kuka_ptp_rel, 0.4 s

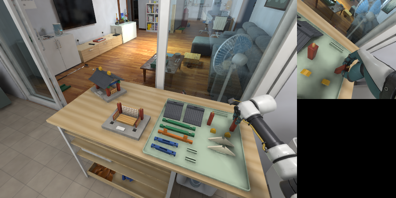R joints 18 56 79 35 -67 31, 471 -643 85, 0 0 -100, 79 -62 0, 16, tips 15 31 124, 24 61 125, 6 62 125, -10 40 64, -21 39 57. Torso joints 354. Base. Camera 92 -30 630, 77 -22 -60, -27 -96 0

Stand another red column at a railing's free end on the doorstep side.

PTP_REL {A1 1.57, A2 3.97, A3 3.65, A4 3.27, A5 -4.78, A6 1.18}
GRIP(1.1)
SET_thumb({thumb_x -0.1, thumb_y 1.4, thumb_z -0.2})
SET_index({index_x -0.3, index_y -1.7, index_z -0.3})
SET_middle({middle_x -0.3, middle_y -1.9, middle_z -0.3})
SET_ring({ring_x 0.1, ring_y -0.1, ring_z -3.9})
SET_little({little_x 0.8, little_y 1.1, little_z -2.3})
